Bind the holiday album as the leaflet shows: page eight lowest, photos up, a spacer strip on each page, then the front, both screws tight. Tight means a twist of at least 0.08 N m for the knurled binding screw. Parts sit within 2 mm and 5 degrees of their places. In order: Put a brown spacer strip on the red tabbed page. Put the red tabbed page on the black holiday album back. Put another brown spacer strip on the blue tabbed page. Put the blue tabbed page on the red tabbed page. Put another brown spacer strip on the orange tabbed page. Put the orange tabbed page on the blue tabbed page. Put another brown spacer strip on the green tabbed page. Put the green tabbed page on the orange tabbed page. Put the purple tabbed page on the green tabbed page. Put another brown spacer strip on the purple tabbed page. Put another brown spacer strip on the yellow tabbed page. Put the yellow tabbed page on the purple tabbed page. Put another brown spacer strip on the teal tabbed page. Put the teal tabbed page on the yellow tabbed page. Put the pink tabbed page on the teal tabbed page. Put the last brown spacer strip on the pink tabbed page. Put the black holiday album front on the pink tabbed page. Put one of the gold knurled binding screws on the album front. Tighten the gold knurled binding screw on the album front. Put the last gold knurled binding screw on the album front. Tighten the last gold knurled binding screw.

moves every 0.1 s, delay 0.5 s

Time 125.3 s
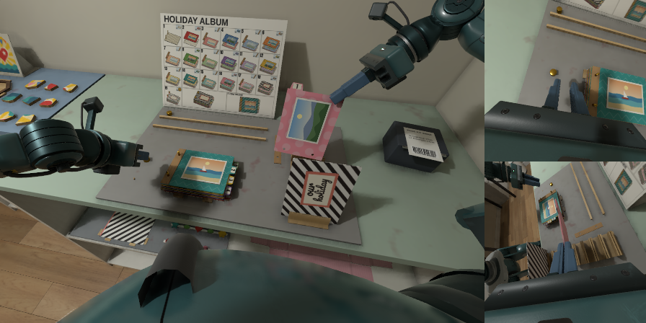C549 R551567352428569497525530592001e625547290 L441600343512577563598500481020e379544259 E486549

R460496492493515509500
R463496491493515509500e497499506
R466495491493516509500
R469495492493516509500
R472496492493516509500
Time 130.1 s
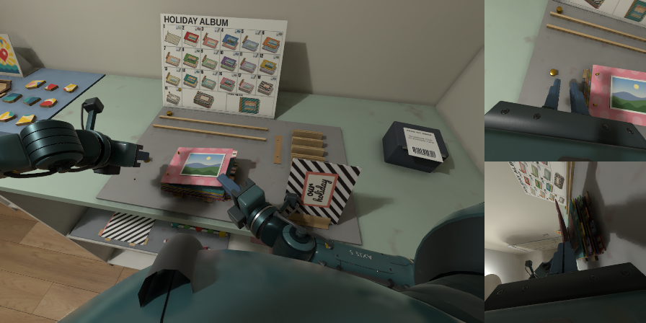C549 R492603326437513577515599496001e599605268 L441601343512577563598500481020e379544259 E486549

hold
hold
hold
R500500500500500500514
hold
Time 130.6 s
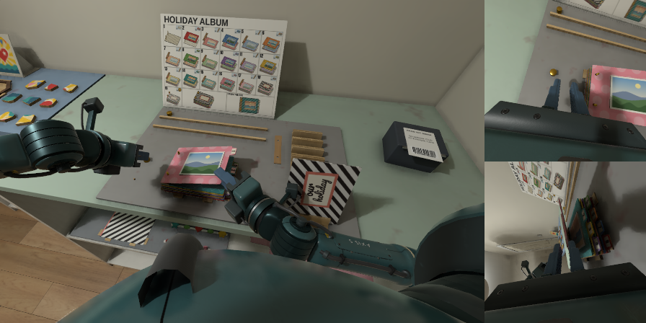C549 R491600326438519576524597495019e598604273 L441601343512577563598500481020e379544259 E486549

hold
hold
hold
hold
hold
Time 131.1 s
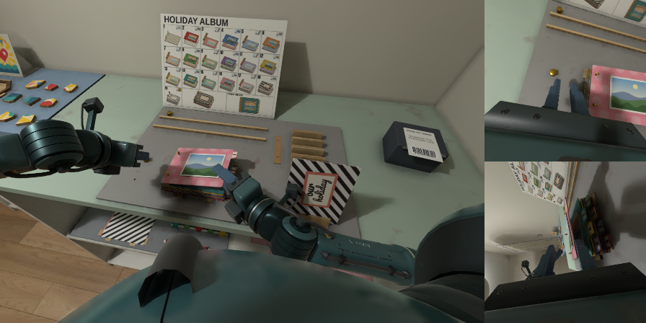C549 R491600326438519576524597495043e598604273 L441601343512577563598500481020e379544259 E486549

R504500499500500500503
R508500499
R512500498
R513500498
R508500498
hold
R500500500
hold
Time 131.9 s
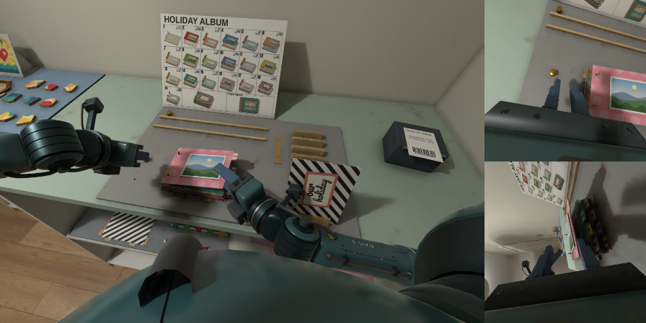C549 R493600326438519576523597495047e600603273 L441601343512577563598500481020e379544259 E486549

L502500501500500500517
L512499503
L525497505500499501500
L536496507499499501500e520498531
L543496508e527498536
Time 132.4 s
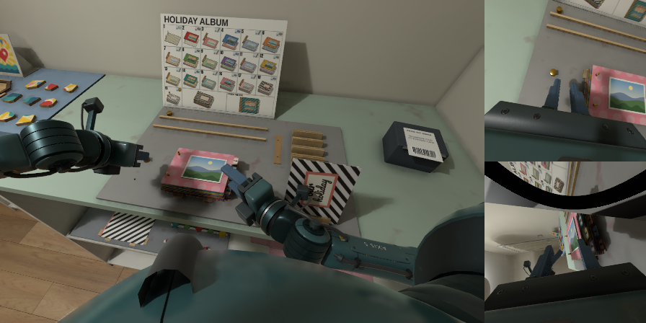C549 R497600325438519576523597495047e603601271 L441601343512577563598500481020e379544259 E486549

L549497509499500501500e533499539
L552498510498499501500e539501540
L553499511e542502537
L553501511498499500500e544503533
L552503511498499500500e548504530
